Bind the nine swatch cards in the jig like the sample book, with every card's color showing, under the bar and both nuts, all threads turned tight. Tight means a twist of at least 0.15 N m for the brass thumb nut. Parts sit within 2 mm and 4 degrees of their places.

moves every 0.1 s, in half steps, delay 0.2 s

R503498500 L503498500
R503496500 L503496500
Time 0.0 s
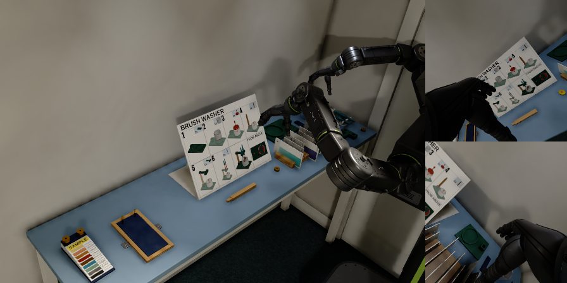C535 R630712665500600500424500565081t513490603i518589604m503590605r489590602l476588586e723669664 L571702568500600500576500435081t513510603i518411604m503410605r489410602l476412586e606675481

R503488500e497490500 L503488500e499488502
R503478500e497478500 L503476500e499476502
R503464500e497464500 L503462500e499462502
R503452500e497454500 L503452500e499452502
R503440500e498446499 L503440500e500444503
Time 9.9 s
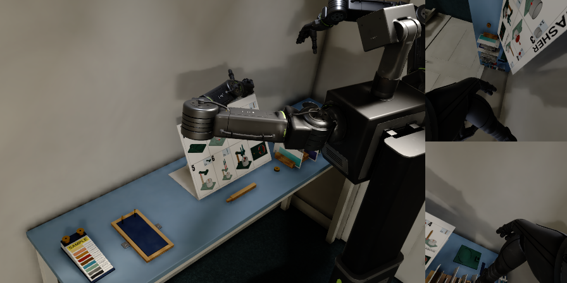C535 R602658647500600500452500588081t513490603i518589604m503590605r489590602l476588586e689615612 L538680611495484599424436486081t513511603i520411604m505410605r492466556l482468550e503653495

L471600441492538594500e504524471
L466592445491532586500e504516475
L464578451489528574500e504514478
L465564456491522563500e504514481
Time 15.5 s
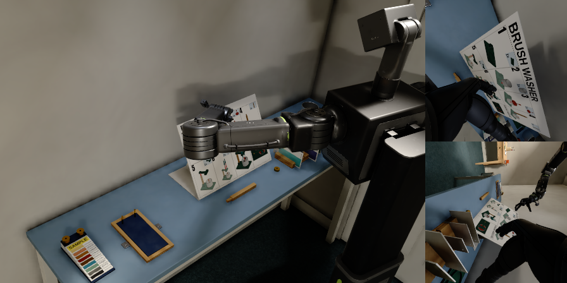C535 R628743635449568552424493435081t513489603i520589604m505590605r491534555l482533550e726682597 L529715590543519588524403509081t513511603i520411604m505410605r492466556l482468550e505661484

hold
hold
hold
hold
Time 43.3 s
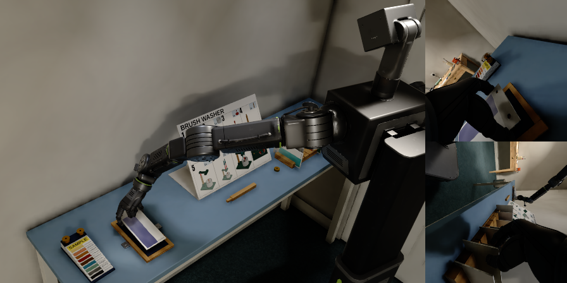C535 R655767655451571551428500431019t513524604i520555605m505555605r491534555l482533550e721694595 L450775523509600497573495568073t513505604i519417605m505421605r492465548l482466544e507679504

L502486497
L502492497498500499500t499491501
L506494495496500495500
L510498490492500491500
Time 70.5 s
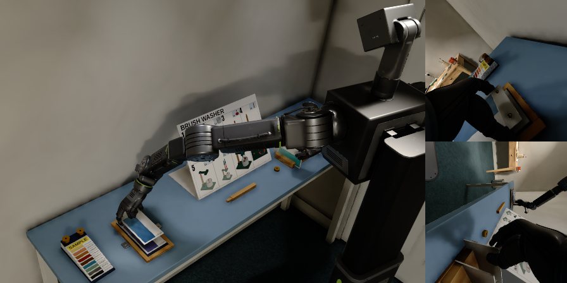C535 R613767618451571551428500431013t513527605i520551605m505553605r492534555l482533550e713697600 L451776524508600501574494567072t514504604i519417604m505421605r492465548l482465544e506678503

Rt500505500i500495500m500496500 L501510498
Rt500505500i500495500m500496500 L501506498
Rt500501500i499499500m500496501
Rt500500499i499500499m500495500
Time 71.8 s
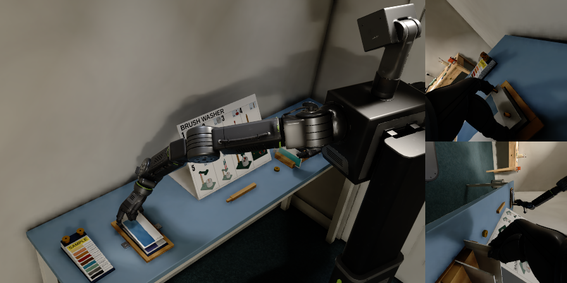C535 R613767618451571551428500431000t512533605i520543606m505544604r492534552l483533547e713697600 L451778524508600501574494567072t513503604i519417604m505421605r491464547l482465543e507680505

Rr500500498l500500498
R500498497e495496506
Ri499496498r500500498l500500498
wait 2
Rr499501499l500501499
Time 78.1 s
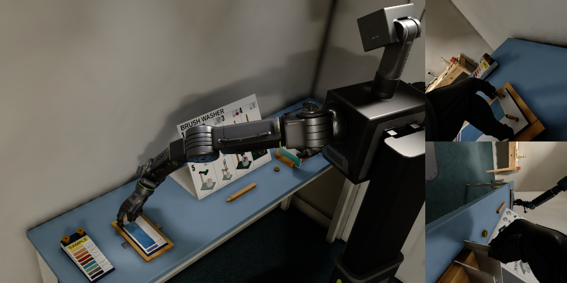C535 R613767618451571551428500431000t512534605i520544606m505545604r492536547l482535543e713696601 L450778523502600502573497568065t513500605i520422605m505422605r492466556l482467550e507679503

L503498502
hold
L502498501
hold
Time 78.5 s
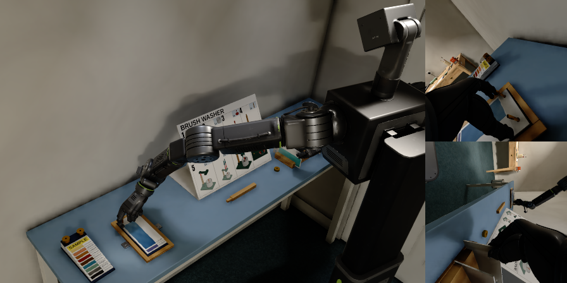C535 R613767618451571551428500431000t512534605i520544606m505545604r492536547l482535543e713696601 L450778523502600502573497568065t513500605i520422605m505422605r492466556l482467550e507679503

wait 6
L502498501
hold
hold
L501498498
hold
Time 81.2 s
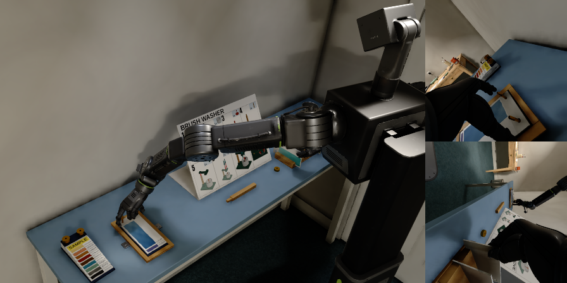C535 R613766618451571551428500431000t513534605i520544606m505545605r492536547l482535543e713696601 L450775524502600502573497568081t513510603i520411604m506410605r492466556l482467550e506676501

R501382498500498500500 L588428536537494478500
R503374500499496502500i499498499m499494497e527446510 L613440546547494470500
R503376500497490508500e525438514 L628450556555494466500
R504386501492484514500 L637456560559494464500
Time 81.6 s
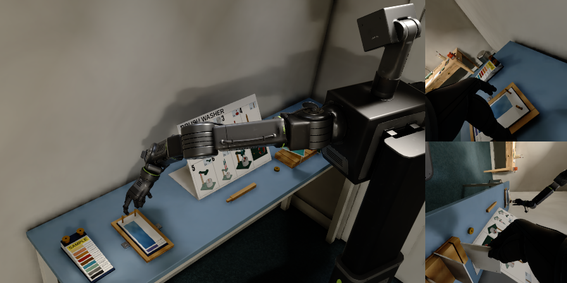C535 R613750618451570551428499431000t512534605i520542606m505546605r492536547l482535543e718691600 L459761527509599514571484568081t513510603i520411604m506410605r492466556l482467550e505666488

R504400501488474523500 L638456563560492463500
R503410500483464532500 L638456566559492461500
R488422493482460537500 L631450572555492463500
R469434482484462538500 L621444578550494467500
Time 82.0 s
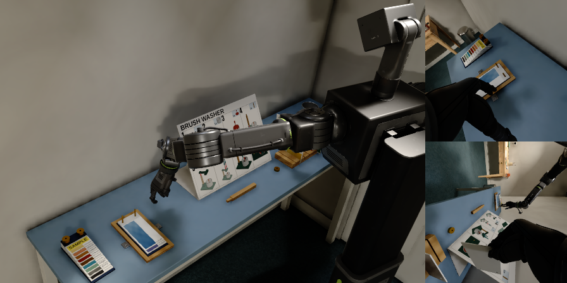C535 R613732618445570546432495427000t512534605i520543606m505546605r492536547l482535543e722681602 L478754537523588541564455562081t513510603i520411604m506410605r492466556l482467550e507662474

R436454465486468532500 L610436590544496471500
R409472447488474526500 L601430595542496474500
R385484434490480520500 L593424602538496476500
R372490424492484517500 L591422605537496478500
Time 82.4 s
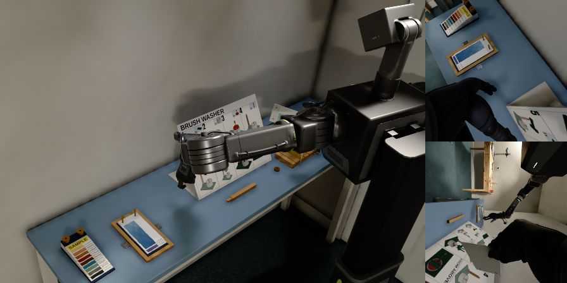C535 R608719614423559523455474415000t512534605i520543606m505546605r492536547l482535543e720685602 L501743552537563568549425544081t513510603i520411604m506410605r492466556l482467550e509660468

R367494421492486514500 L593422607535496476500
R367496418493486512500 L591422605535496476500
R376496425494486511500 L584428598533496480500e481498556
R390496433496488509500 L575436586529496482500
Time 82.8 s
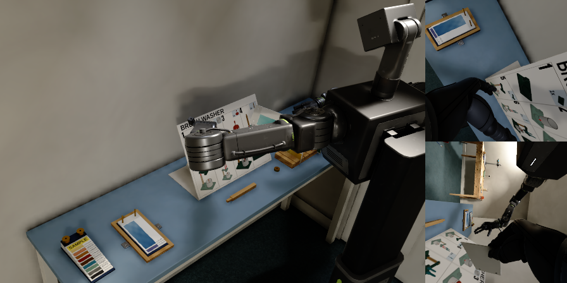C535 R590717604415552512466466412000t512534605i520543606m505546605r492536547l482535543e704696607 L515732568541545579539413529081t513510603i520411604m506410605r492466556l482467550e508660473

R418496449497492508500 L558450566522498487500
R445498464498496506500 L542464544516498489500
R471498478499498504500 L525480524509500494500
L513490510
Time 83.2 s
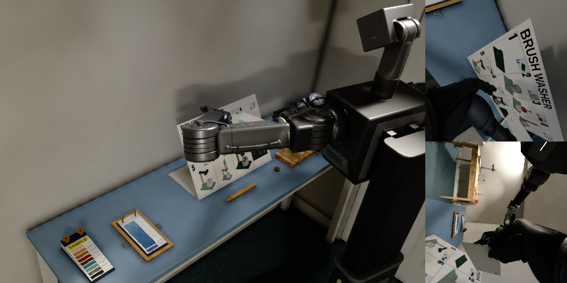C535 R568716591412547503476460411000t512534605i520543606m505546605r492536547l482535543e685703609 L529718586543524587527405513081t513510603i520411604m506410605r492466556l482467550e505660481

hold
hold
hold
hold
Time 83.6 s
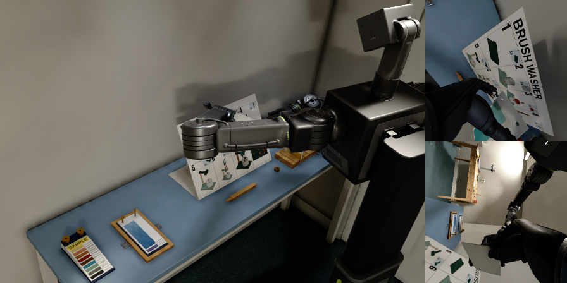C535 R564716588411545502478460411000t512534605i520543606m505546605r492536547l482535543e681704609 L532716589544520588525404509081t513510603i520411604m506410605r492466556l482467550e505660483

hold
hold
Rt504514495
hold
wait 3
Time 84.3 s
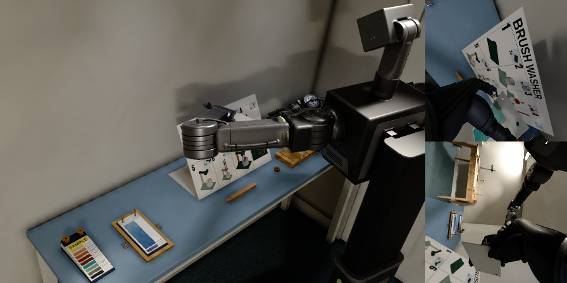C535 R564716588411545502478460411000t512534605i520543606m505546605r492536547l482535543e681704609 L532716589544519588525404509081t513510603i520411604m506410605r492466556l482467550e505660483

hold
hold
L504498498502498501500
L505498496504494501500
L506500495507488500500
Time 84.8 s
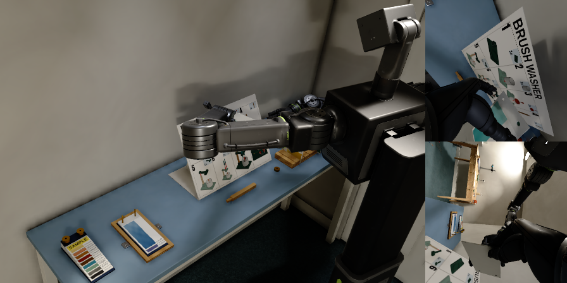C535 R564716588411545502478460411000t513534605i520543606m505545605r492536547l482535543e681704609 L532716589544519588525404509081t513510603i520411604m506410605r492466556l482467550e505660483

L509502492510484500500
L509502492512478501500
L510502493514476501500
L513502500514478501500
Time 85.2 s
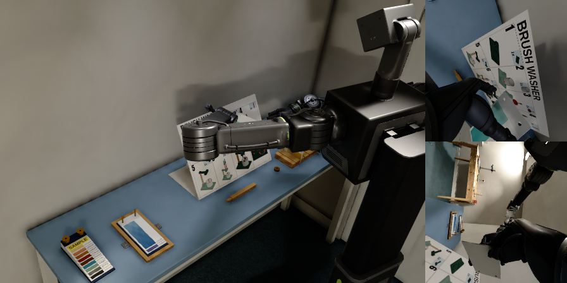C535 R564716588411545502478460411000t513534605i520543606m505545605r492536547l482535543e681704609 L532716588537516591525403507081t513510603i520411604m506410605r492466556l482467550e505661482

R504498501 L514500505513480500500
L514500515507486500500
L513498522502490501500
L511498526492494504500
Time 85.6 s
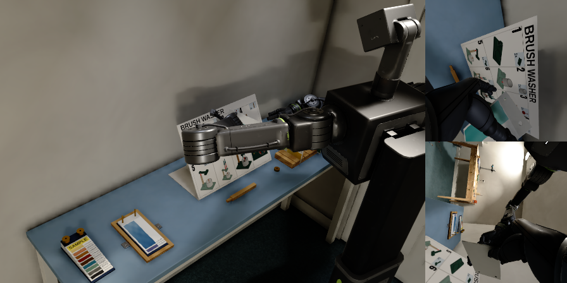C535 R564716588411545502478460411000t513534605i520544606m505545605r492536547l482535543e681704609 L533716588526509596524403503081t513510603i520411604m506410605r492466556l482467550e505664482

L509496524484494505500
L508494519478494506500
Rt502514495i499496498 L509494512478494506500
L507494508482496504500
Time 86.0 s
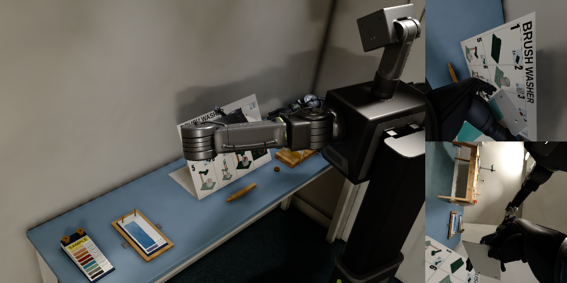C535 R564716589411545502478460411000t513534605i520544606m505545605r492536547l482535543e681704609 L534716593521514597526404508081t513510603i520411604m506410605r492466556l482467550e504665487

L506496505488498503500
L503496502492498501500
hold
L503498500
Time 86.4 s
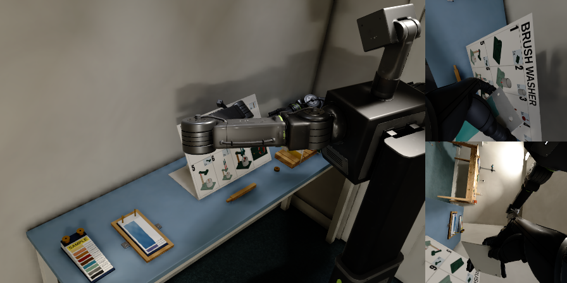C535 R564716589411545502478460411000t512534605i520543606m505545605r492536547l482535543e681704609 L535716594518524595528406519081t513510603i520411604m506410605r492466556l482467550e504664493

hold
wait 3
Lt500490501i500505501m500506500
Li500511501m500511500
Li500506501
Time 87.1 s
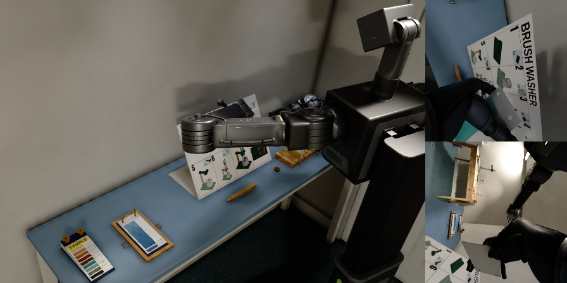C535 R564716589411545502478460411000t512534605i520543606m505545605r492536547l482535543e681704609 L535716594518525595528406520081t513510603i520411604m506410605r492466556l482467550e504664494

Lt500499501i500499500m500505500
Lt499494501i500503501m500499500
Lt500489501i500508501m500501500r500500498l500500498
Lt500487501l501500498
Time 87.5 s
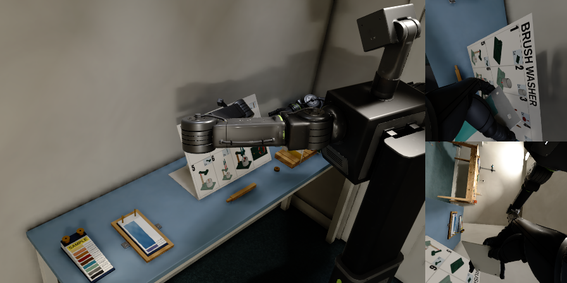C535 R564716589411545502478460411000t512534605i520543606m505545605r492536547l482535543e681704609 L535716594518525595527406520077t513506604i520414605m506419605r492466556l482467550e504664494

Lt500489501m500503500r500500497
Ll501500498
Li500506502r500500498
Lr500500498l500500498
hold
Rt502511496i500498499m500496498 Lr500500498l500500498
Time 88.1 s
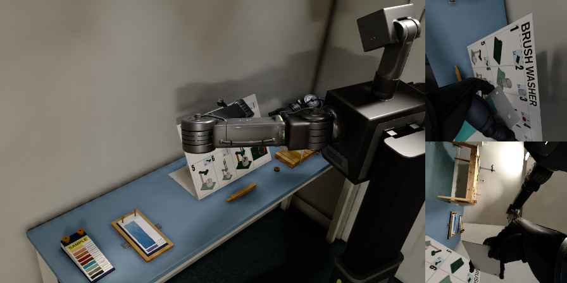C535 R564716589411545502478460411000t512534605i520543606m505545605r492536547l482535543e681704609 L535716594518525595527406520074t513503604i520415605m505419605r492467552l483467547e504664494

Rt501504499i500499500m500499499
Rt500499500i500501500m500501500
Rt500499500i500502501
Rt500498500m500502500 Lr500499499l500499499
Rt500498500i500504501m500503500
Rt500495499i500507500m500506500r500499501l500500501
Rt500492499i500514500m500510500r500500503l500500502
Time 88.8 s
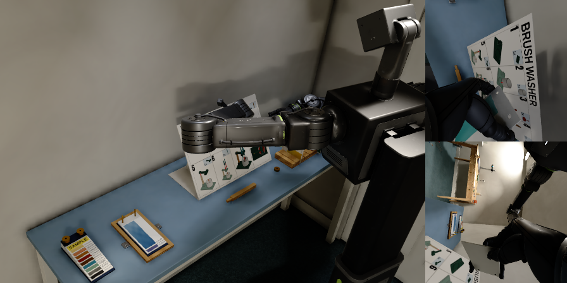C535 R564716589411545502478460411001t512531605i520544606m505547605r492536547l482535543e681704609 L535716594518525595527406520074t513503604i520415605m506419605r492466550l482467545e504664494

Ri500510499m500507500r500499503l500499503 Lt501490501r499499499l500499500
Ri500506499m500503500r500498504l501498505
Rt501499500r500498504
Rl500500502
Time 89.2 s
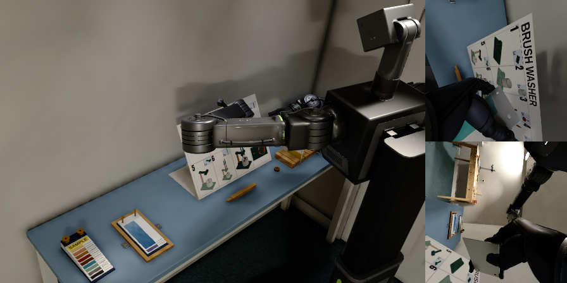C535 R564716589411545502478460411018t512525604i520554606m505556605r492536549l481535545e681704609 L535716594518525595528406520074t512503604i520415605m506419605r492466549l482466544e504664494

Rl500500501
Rr500500502l500500501
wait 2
Rr500500501l500500501
R504498498
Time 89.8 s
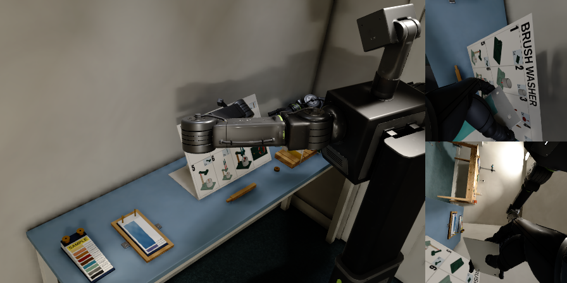C535 R564716589411545502478460411019t513524604i520555605m505555605r492534555l482533549e681704609 L535716594518525595528406520074t513503604i520414605m506419605r491465548l482465544e504664494

R507496498
R520492497 Lt502491501i499507501
R533486500 L502500497
R556482509501502498500 L500502493499500502500
R576482522502504497500 L494506485498502503500
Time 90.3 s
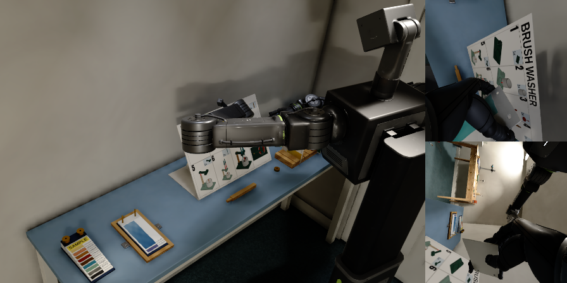C535 R565715588411545502478460411019t513524604i520555605m505555605r492533555l482533550e682704609 L535716594518525595528406520074t513503604i520415605m506419605r491465548l482465544e504664494

R598488543503508492500 L478516469492502504500
R615498563506510489500 L462528447485504506500
R627508580507514488500 L441544421478506509500
R632514591508516486500 L424556401472508511500
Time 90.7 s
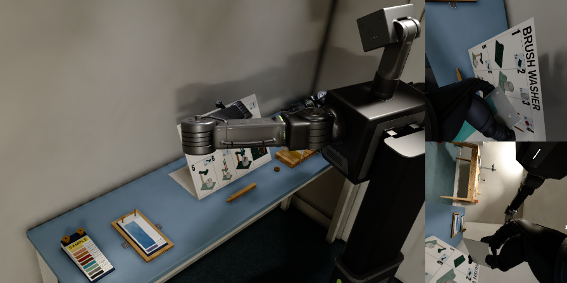C535 R576713592412547504475461411019t513524604i520555605m505555605r492533555l482533550e693700609 L534717592518527594529407521073t514503604i520415605m506419605r491465548l482465544e504664492

R633520596509518484500 L414566388469510512500
R631528598509520482500 L410568383466510512500
R626542599510522480500 L408570382466510512500
R619556598511524478500 L408570382465510514500
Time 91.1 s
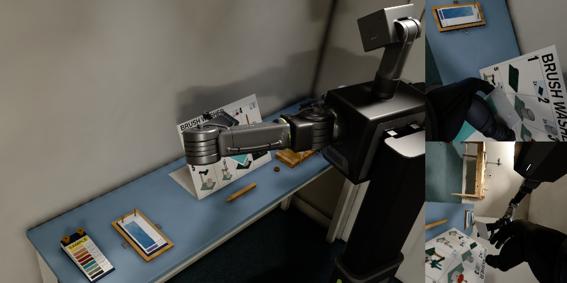C535 R600715609417554516463468413019t513524604i520555605m505555605r492533555l482533550e712691605 L520728575521544588536413535073t514503604i520415605m506419605r491465548l482465544e506662479

R610574597512526477500 L406570385464510515500
R604586595513530472500 L405568387461512516500
R601596593514532471500 L396562395455514517500t499490501
R596600589514532471500 L389556402450514520500
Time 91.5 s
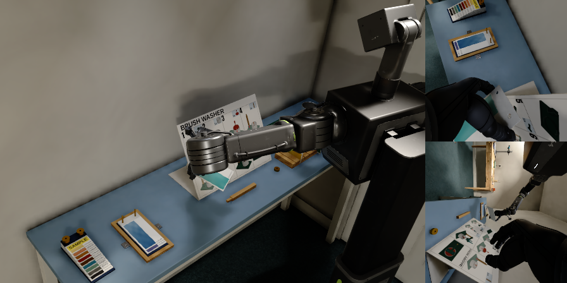C535 R618724624426561528450477417019t513524604i520555605m505555605r492533555l482533550e724683600 L506739557522560577544423547073t514503604i520415605m506419605r491465548l482465544e509661469

R587600580514528475500 L380550413443516523500
R573598567511524478500 L377546421436518525500e479514552
R551590548509516484500 L373544426434520525500e476518572
R533580530506510489500 L373542430434520528500
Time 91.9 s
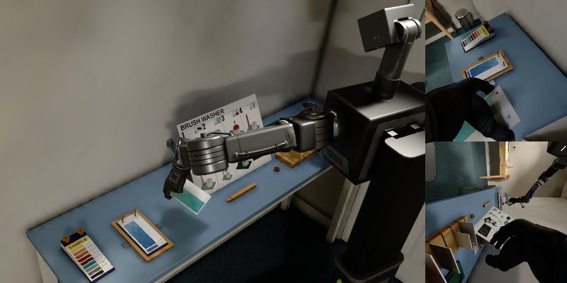C535 R635742641444569546432494427019t513524604i520555605m505555605r492533555l482533550e727681598 L485751538519583552557447563073t513503604i520415605m506419605r491465548l482465544e509661468

R518560513 L379544435438518526500
R508542503 L394550441445516524500t502491501
R504522498 L421552456457512521500
R501510498 L444554471471510516500
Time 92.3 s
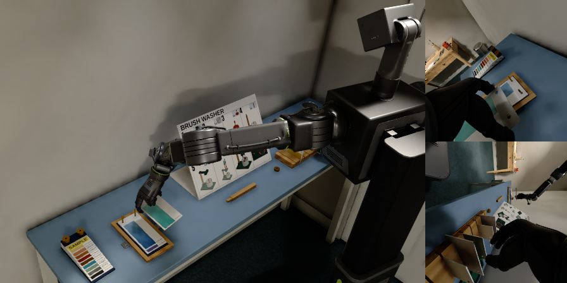C535 R641754647450570551428500430019t513524604i520555605m505555605r492533555l482533550e725686597 L467759526512597521568476569073t513503604i520415605m506419605r491465548l482465544e506664480

R501502498500502500500 L471548486483506510500
L488538496
L497524500
L502512501t499491501i500507502
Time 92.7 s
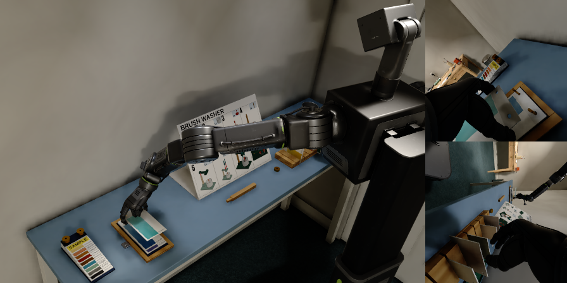C535 R641757647451571551428500431019t513524604i520555605m505555605r492533555l482533550e724688597 L455769519505600499574497567073t514503604i520415605m506419605r491465548l482465544e505671492

hold
hold
hold
hold
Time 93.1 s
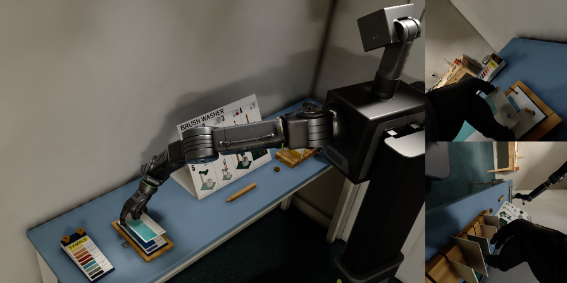C535 R641757647451571551428500431019t513524604i520555605m505555605r492533555l482533550e724688597 L454772519504600499574498567074t513503604i520415605m506419605r491465548l482465544e505673494

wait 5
R503506500 L499500502502500501500t502490501
R503514500 L495500506
R502526497 L489502514506498502500
R502534497 L484502521509498502500
R502540497500498500500 L483502522509498502500
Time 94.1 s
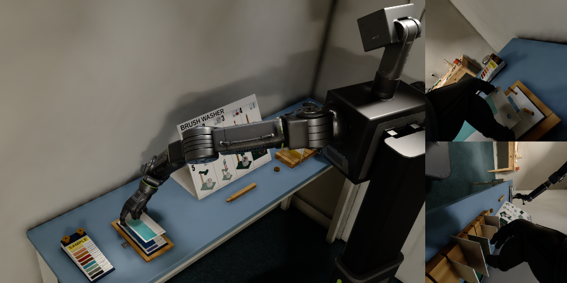C535 R641757647451571551428500431019t513524604i520555605m505555605r492533555l482533550e724688597 L454772519503600499574498567074t513503604i520415605m506419605r491465548l482465544e505674495

R501540498 L484502521509500502500
R503532500 L491502516t500491501
R501522498500500500500 L494502508
L499504502
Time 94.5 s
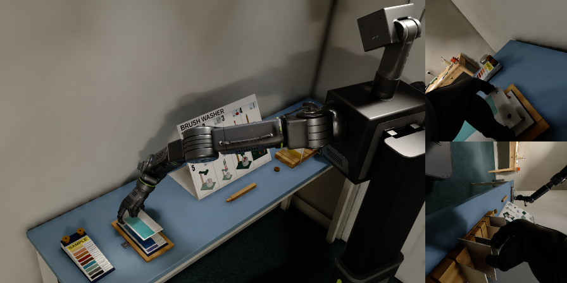C535 R641764646451571551428500431019t513524604i520555605m505555605r492533555l482533550e721692596 L451772523503600504573495568074t514503604i520415605m506419605r491465548l482465544e506675497

L500504500
L503506500
R501500498 L503506500
L501506498
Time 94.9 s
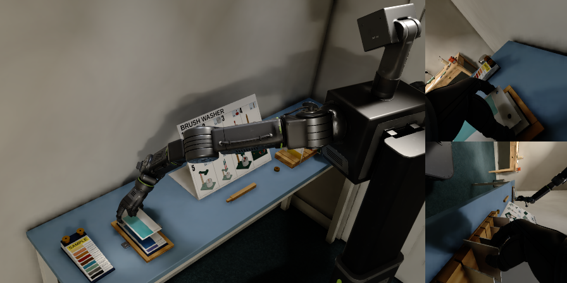C535 R641767646451571551428500430019t513524604i520555605m505555605r492533555l482533550e720694596 L450773524502600505574495568074t514503604i520415605m506419605r491465548l482465544e506676498

L501506498
hold
hold
L501500498
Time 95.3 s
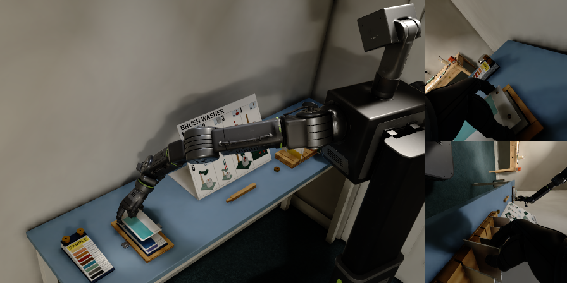C535 R641767646451571551428500431019t513524604i520555605m505555605r492533555l482533550e720694596 L450775524502600505574495567074t513503604i520415605m506419605r491465548l482465544e506677499

hold
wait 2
Rt500505500i500495500m500496501 L503500500t500489501i499509501m500503500r500499499l500500499
L503502500
Rt500505500i500494500m500495500 L501508498
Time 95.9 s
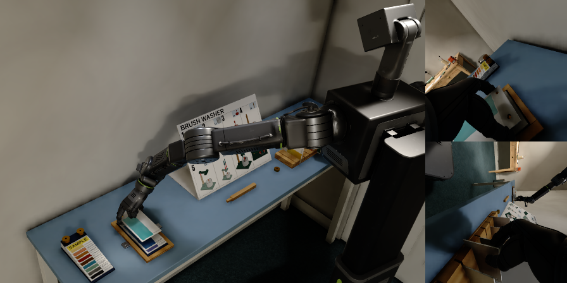C535 R641767646451571551428500431019t513524604i520555605m505555605r492533555l482533550e720694596 L450775524502600505574495567074t513503604i520415605m506419605r491465548l482465544e506678500

Rt500505500i500494500m500494500 L501510498
Rt500504500i500494500m500494500 L501514498
Rt500504500i500494500m500495500 L501512498
Rt500505500i500494500m500494500 L501510498
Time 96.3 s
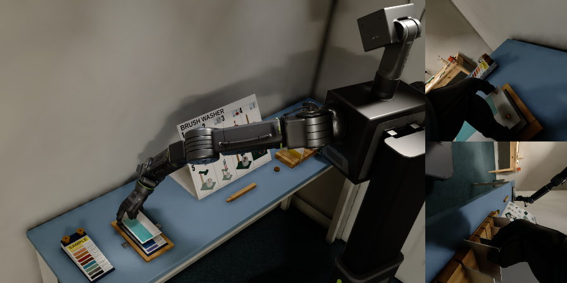C535 R641767646451571551428500431006t513530605i520548606m505549606r492533555l482533550e720694596 L450777524502600505574495568073t513503604i519416604m506420605r491464548l481465543e507679500

Rt500505500 L501506498
Rt500503499i499497499m500499499
Rt501508496i498496498m500498497r500501498l501500498
Rt501511495m500497497r500500497
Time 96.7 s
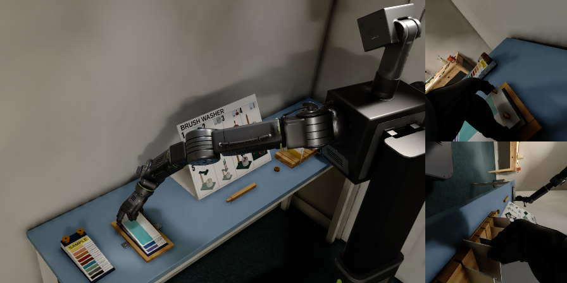C535 R641767646451571551428500431000t513532605i521544606m505544606r492533555l482533550e720694596 L450778524502600505574495568073t513503604i519416604m506420605r491464548l481465543e507680502

Rt501513496m500496499
Ri500496498r500500498l501500498
Rt501511496r500500498
hold
Rt501512496r500500498l500500498
hold
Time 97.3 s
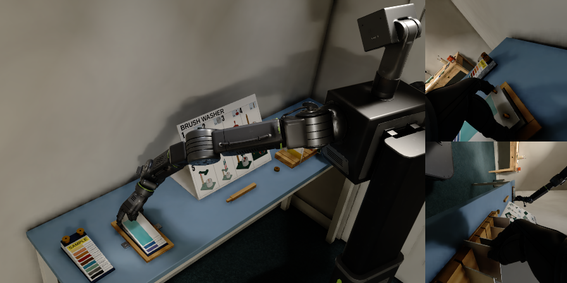C535 R641767646451571551428500431000t513532605i520542605m505543605r492534552l483533547e720694596 L450778524502600506574495568073t513503604i519416604m506420605r491464548l481465543e507680502

hold
Rr500500498l500500498 L502500501
L502500504
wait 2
Rt502512496r500501499l500501499 L502500497
L502500491
hold
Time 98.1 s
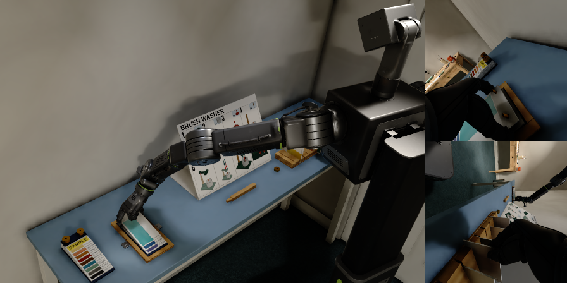C535 R641767646451571551428500431000t513532605i521542605m505543605r492533549l482533544e720694596 L450779525502600505574495568073t512503604i519416604m506419605r491464548l481465543e507681502

hold
Rr499501499l500501500 L501498498
L502498501
hold
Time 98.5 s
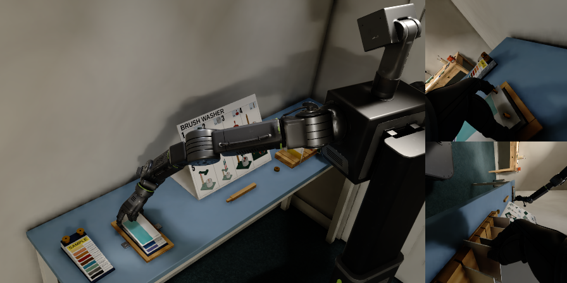C535 R641767646451571551428500431000t513531605i521542605m505543605r492534548l482534543e720694596 L450779524502600505574495567073t513503604i519416604m506420605r491464548l481465543e507680501

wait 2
R503494500
R503486500 L501500498
R503468500 L501502498
R503448500 Lt501492501i500506501m499502500
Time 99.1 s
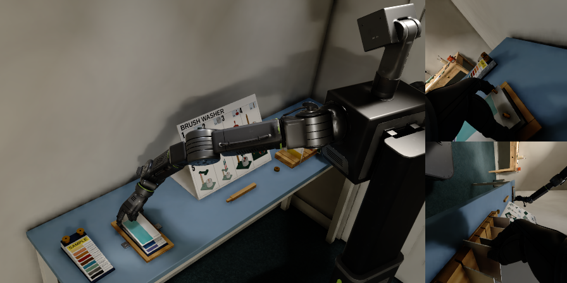C535 R641767646451571551428500431000t513531605i521542605m505543605r491535547l482535543e720694596 L450779524502600505574495568073t513503604i519416604m506420605r491464548l481465543e507681502

R503422500 L501502498500502500500t500497500i500502500m500501500
R501402498499500502500 Lt500501500i500499500m500499500
R498384496 L501502498t500502500i500499500m500498500
R492378491498498503500 Lt500502500i500498500m500497500
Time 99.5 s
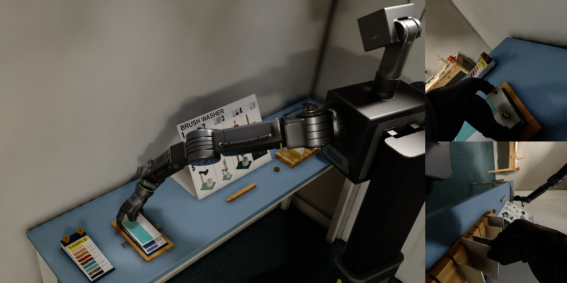C535 R641759647451571551428500431000t513531605i521542605m505543606r491535547l482535543e723689597 L450779524502600505574495567073t513503604i520415604m505420605r491464548l481465543e507681502

R480382477497494508500 Lt500502500i500498500m500497500
R463394462494490511500 Lt500505500m500493501r500501501l500500501
R441410441491484518500 L501494498t500506499i500497500m500489501r500501504l500501503
R422424424488478523500 L501484498t500504499i500498500m500489500r500501503
